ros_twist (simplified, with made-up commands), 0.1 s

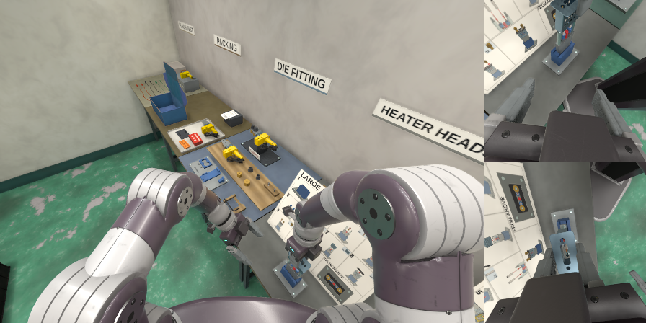R 267 -172 191, -8 -5 -100, -58 82 1, 35. L 317 -32 151, -29 -63 -72, -91 42 0, 94. Base. Camera 24 1 828, 73 1 -69, 1 -100 0

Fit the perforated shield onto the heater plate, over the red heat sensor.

right_twist: {linear: {x: 0.003, y: -0.002, z: -0.086}, angular: {x: 0.00, y: 0.00, z: 0.00}}
right_gripper: {position: 0.030}
left_twist: {linear: {x: 0.000, y: 0.000, z: 0.000}, angular: {x: 0.00, y: 0.00, z: 0.00}}
left_gripper: {position: 0.094}
cmd_vel: {linear: {x: 0.000, y: 0.000}, angular: {z: 0.00}}
